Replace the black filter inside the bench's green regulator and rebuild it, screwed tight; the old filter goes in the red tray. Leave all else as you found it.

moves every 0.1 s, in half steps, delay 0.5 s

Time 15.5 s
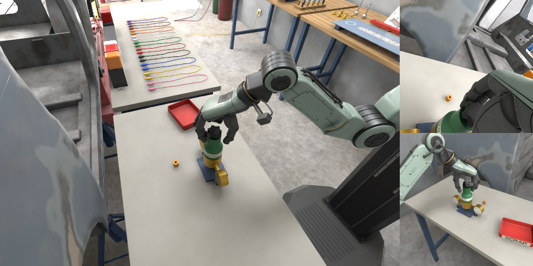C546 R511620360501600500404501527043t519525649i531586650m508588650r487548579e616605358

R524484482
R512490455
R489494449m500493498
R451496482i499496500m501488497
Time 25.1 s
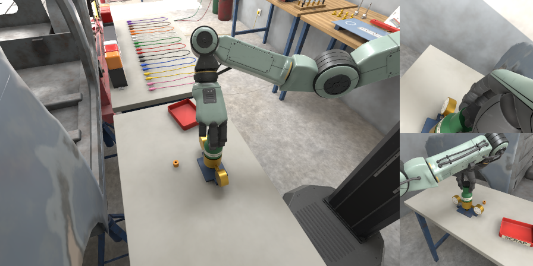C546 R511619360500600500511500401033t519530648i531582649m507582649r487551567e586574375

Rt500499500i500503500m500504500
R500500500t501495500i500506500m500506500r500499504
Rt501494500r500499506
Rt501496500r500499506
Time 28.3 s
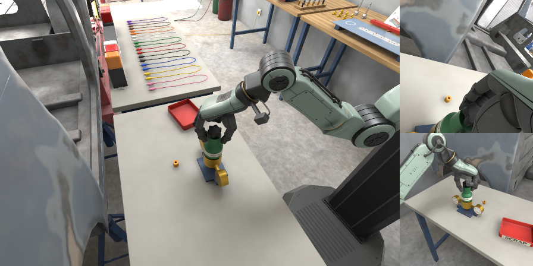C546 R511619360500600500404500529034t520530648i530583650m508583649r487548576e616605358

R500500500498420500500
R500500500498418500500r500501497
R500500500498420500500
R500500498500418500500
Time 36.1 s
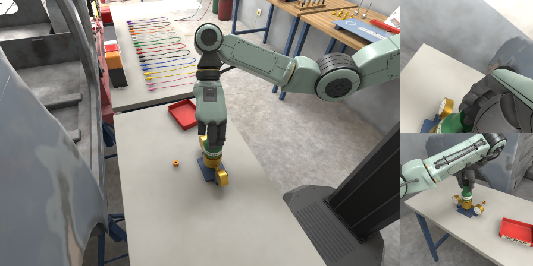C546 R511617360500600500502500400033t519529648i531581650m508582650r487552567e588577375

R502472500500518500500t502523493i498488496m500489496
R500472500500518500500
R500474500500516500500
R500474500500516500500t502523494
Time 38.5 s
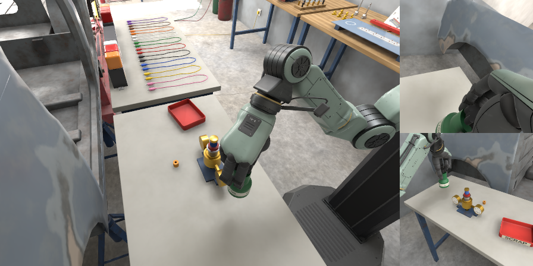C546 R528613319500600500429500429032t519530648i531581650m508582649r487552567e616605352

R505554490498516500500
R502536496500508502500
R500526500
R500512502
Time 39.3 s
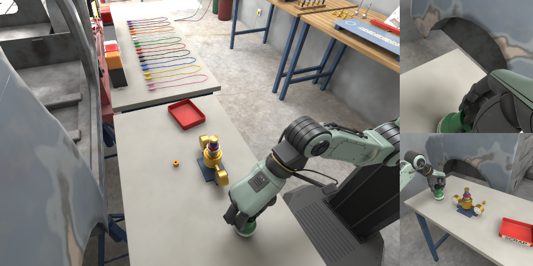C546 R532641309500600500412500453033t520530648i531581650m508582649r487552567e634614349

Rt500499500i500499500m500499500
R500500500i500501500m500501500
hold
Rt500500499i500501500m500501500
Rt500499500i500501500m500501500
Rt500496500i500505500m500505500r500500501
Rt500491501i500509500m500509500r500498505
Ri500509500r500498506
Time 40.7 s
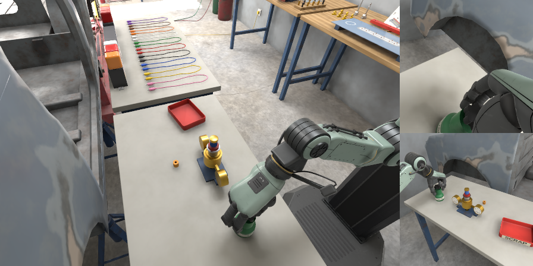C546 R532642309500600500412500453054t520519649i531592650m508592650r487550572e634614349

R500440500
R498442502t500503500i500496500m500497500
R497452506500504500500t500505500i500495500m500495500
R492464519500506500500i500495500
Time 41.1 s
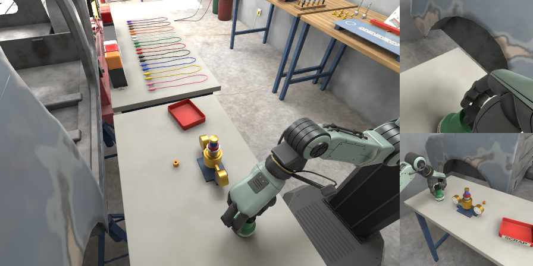C546 R532640309500600500412500453055t520519648i531593650m508593650r487548579e633613349

R486476539500508500500t499504500i500495500m500495500
R478480562500510500500t499503500i500495500m500495500
R472478584500514500500t500503500
R467476595500514502500t500503500
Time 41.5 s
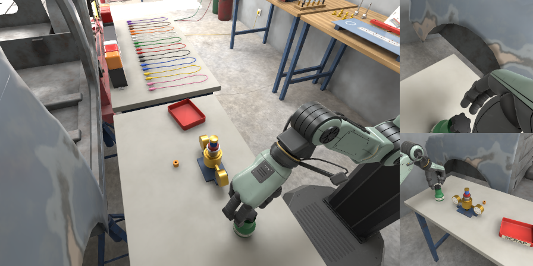C546 R532627309499600500412499453052t520520648i531592650m508592650r487548580e629611347

R465476599500516502500t500499500
R467476599500516502500t500506499i499496499m500497499r500501499
R467474597500516502500t500501500i500499500m501500500r500501500
R467474595500516502500t500502500i500499500m500499500
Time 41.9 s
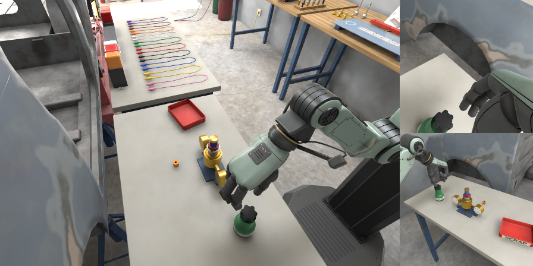C546 R528622320499600500409499460041t519525648i531585650m508585650r487548580e625610351

R467474593502514502500t501509498i500496499m500496499r500500498
R473480580502512502500t500500501i500501500m500501500r500499500
R481486556500510502500
R489492531m500503501
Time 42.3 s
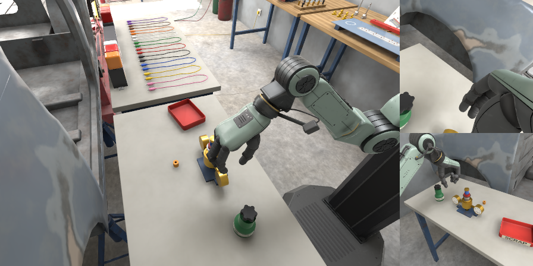C546 R521617339498600499405497469038t519526648i531583650m508583649r487548579e621608357

R495496512r500500501
hold
hold
R497510490
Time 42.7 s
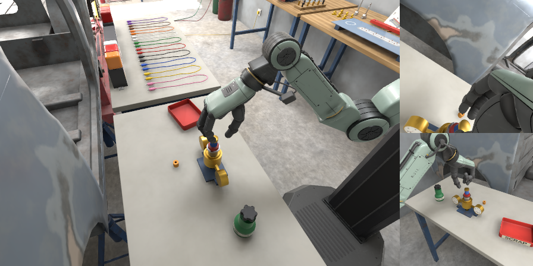C546 R514612359496600499402496480028t520533647i531580649m508581649r487549578e615605364

R492520481
R493530483
R497534492
R500534498
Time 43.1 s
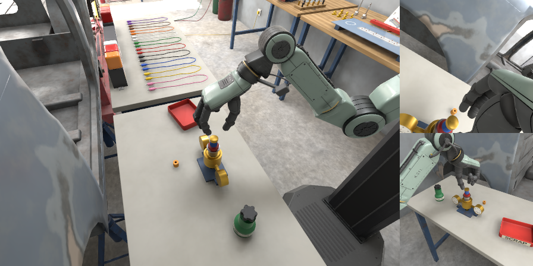C546 R513611363496600499402496482036t519528649i531583650m508584650r487548580e614604366

R500530502
R500524502
R500518500
R500510498
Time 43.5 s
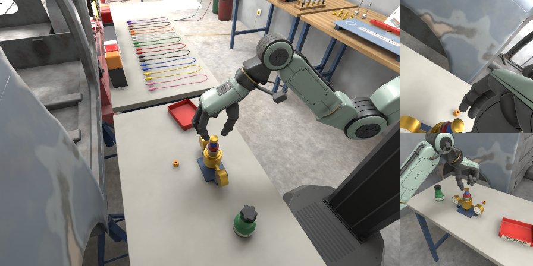C546 R512616360496600499402496482036t519528649i531583650m508584650r487548580e616605364

hold
hold
Rt500504499i500499500m500499500
Rt500507499i500496500m500495500
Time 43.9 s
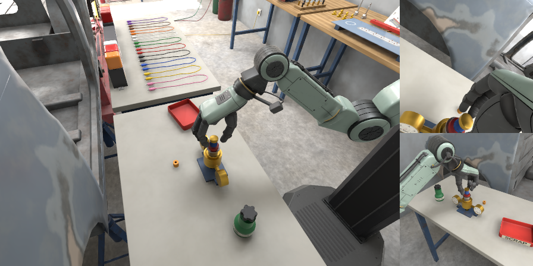C546 R511622360496600499402496482036t519528649i531583650m508584650r487548580e618606364

hold
Rt500504500i500496500m500495500
Rt500503500i500496500m500495500
Rt500503500i500496500m500495500
Rt500503500i500496500m500495500
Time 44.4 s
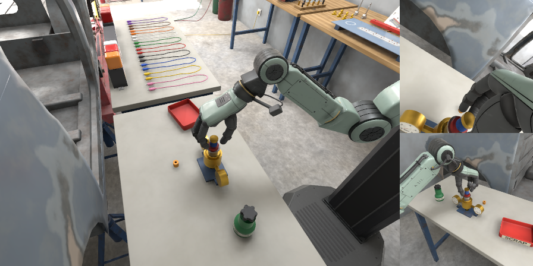C546 R511623360496600499402496482034t519530649i531583650m508583650r487548580e619607364

Rt500503500i500496500m500495500
Rt500503500i500496500m500499500
Rt500499500i500496500m500501500
Ri500495500
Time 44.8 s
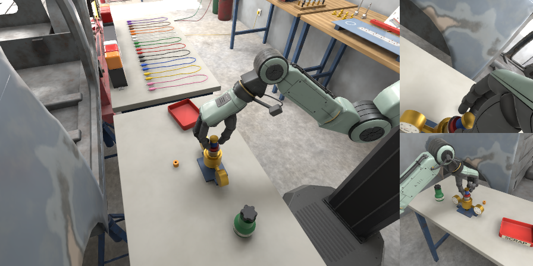C546 R511623360496600499402496482022t520536648i531577650m508576650r487548580e619607364

Rt500503499i500499500m500497499
Rt501508498i499499499m500495498r500501498
Ri499500499r500500496
Ri499499499
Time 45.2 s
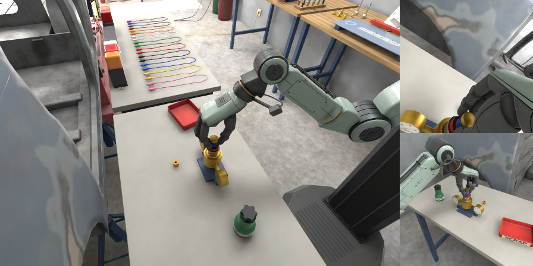C546 R511623360496600499402496482016t520538649i531573650m508574650r487548580e618607364

R500498500t500507499i500498499r500500496
R500496500r500500497
R500490500r500500497
R500484500t500507498r500501497
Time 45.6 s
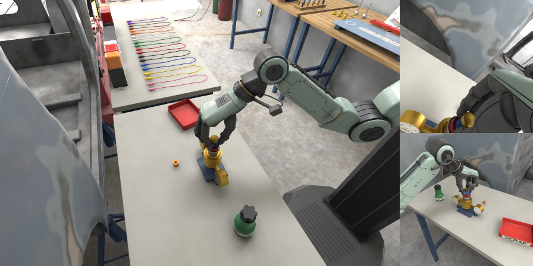C546 R511623360496600499402496482015t520538648i531572650m508573650r487549579e619607364

R500478500m500496499r500501497
R500478500r500501497
R500484500t500508498i499497499m500495498r500501497
Ri499496499m499494498
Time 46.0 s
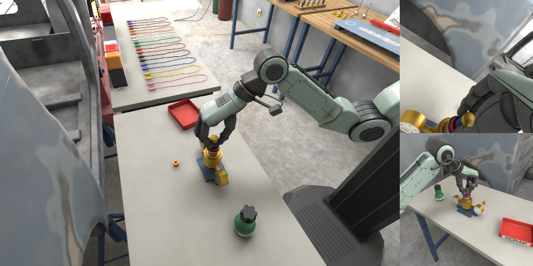C546 R512622360496600499402496482015t520539649i531572649m508573650r487548574e618606364

Rt500509497r500501498
Rr500502499
hold
hold
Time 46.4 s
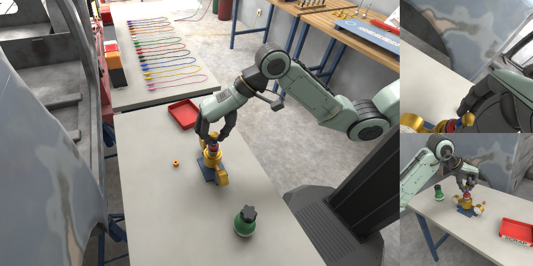C546 R511618360496600499402496482014t520539648i531572649m508574650r487550570e617605364

R500490498
R501482492
R498490476
R496506457
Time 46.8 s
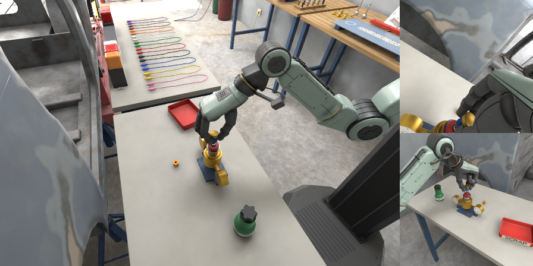C546 R511618360496600499402496482014t520539648i531571649m508573650r487552568e616605364

R494518435
R493524419
R492528411
R492530411
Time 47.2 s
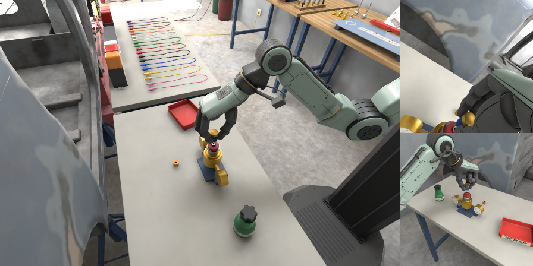C546 R511616359496600499402496482014t520539648i531571649m508573650r487552568e616605363

R493540417t499508498m500494497
R495552427
R495570445
R495580461500500502500
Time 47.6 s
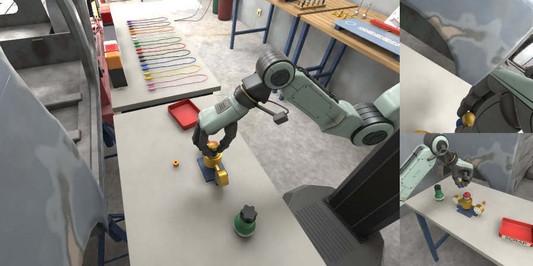C546 R510620344496600499402496482014t520539648i531571649m508573650r487552568e616605356

R498582474
R500576482
R499560488
R499540494
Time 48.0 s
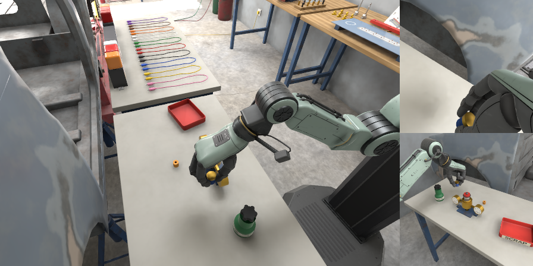C546 R508630326496600499402496482014t520539648i531571649m508573650r487552568e619606350

R500528498
R500522500
hold
R502502502
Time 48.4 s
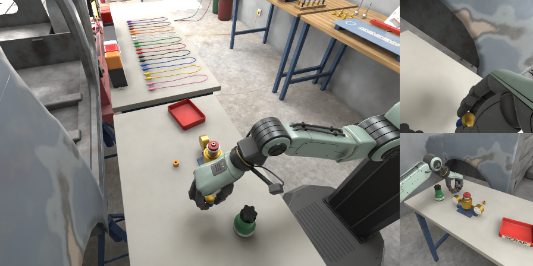C546 R508648321496600500402496482014t520539648i531571649m508573650r487552568e622608348

hold
R500500500
Rt499507498i500498499m500496498
R500500500t500502500i500499500m500499500
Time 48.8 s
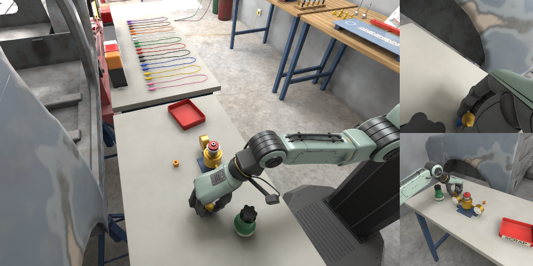C546 R508654320496600499402496482014t520539648i531571649m508573650r487552568e622608348

Rt500499500i500501500m500501500
hold
Rt500499500i500501500
Rt500499500i500501500m500501500
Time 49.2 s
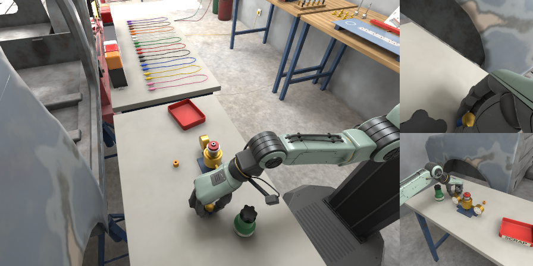C546 R508654320496600499402496482014t519539648i531571649m508573650r487552568e622608349

Rt500497500i500504500m500503500
Rt500493500i500508500m500508500r500498503
Ri500508500r500499506
Rr500499506
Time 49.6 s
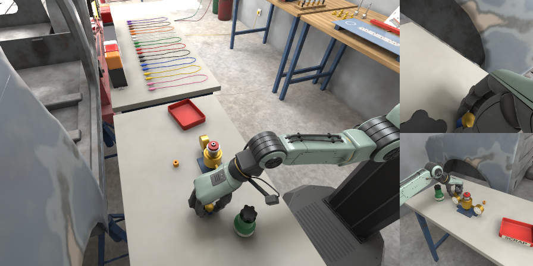C546 R508654320496600499402496482017t519537649i531572649m508574650r487552568e623608349

Rr500499507
Rr500498505
R500496500i500501501r500498505
R500476500500500498500
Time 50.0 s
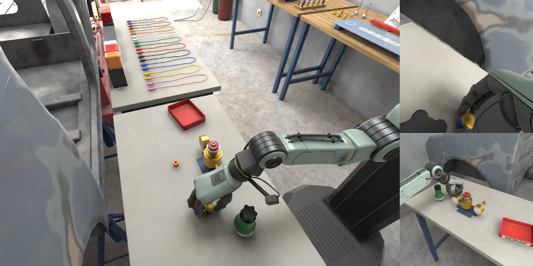C546 R508654320496600499402496482030t519531649i531579649m508581650r487551571e623608349

R500456500503500494500
R498452500503500494500
R498460498501500494500
R500478500
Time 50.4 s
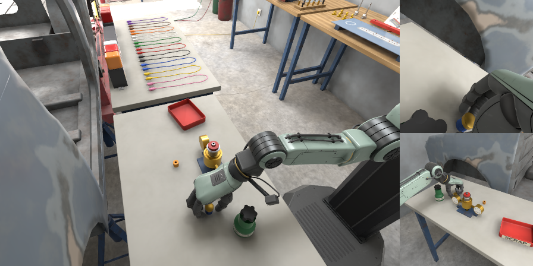C546 R508654320496600499402496482033t519530649i531582650m508582650r487549578e623608349

R500492500
hold
hold
hold
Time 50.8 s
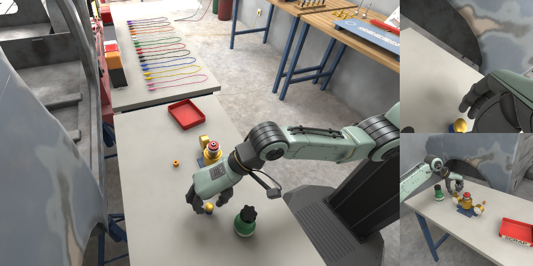C546 R508644320499600500402500482033t519530649i531582650m508582650r487548580e619606348

Rt500496501i499506501m500495497
Rt500483503i496520503m499480483
Rt500468501i494532501m499472463
Rt501466499i491534497m500478451
Rt501474496i493523495m501491460
Ri495511497m501497481
